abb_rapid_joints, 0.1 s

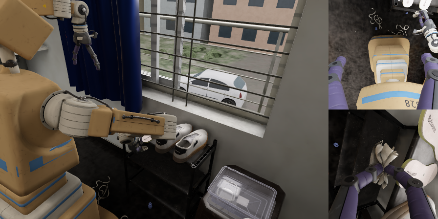R joints 75 36 -109 105 -22 -55 118, 480 -186 520, 63 12 -77, 75 14 64, 0, tips 0 -8 147, 0 8 148. L joints 166 -13 -141 72 -32 81 -81, 405 55 962, 0 0 -100, 0 -100 0, 126, tips 0 75 146, 0 -74 147. Torso joints 247. Base. Camera -280 -716 1268, 78 40 -48, 47 -88 3
T_ROB_R: MoveAbsJ [74.7,36.1,-109.3,105.3,-21.8,-55.1,117.6], vmax, fine, tool0;
T_ROB_R: g_MoveTo 0.0;
T_ROB_R: Set_thumb [0.0,-8.1,147.0];
T_ROB_R: Set_index [0.0,8.0,147.7];
T_ROB_L: MoveAbsJ [166.0,-13.2,-141.1,71.7,-31.8,81.2,-81.1], vmax, fine, tool0;
T_ROB_L: g_MoveTo 126.1;
T_ROB_L: Set_thumb [0.0,74.6,146.0];
T_ROB_L: Set_index [0.0,-74.1,146.5];
Set_torso [247.4];
Set_base [0.0,0.0,0.0];

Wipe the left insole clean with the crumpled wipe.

T_ROB_R: MoveAbsJ [74.1,36.3,-109.1,107.2,-22.0,-57.0,117.8], vmax, fine, tool0;
T_ROB_R: Set_thumb [0.0,8.7,138.5];
T_ROB_R: Set_index [0.0,-16.1,135.6];
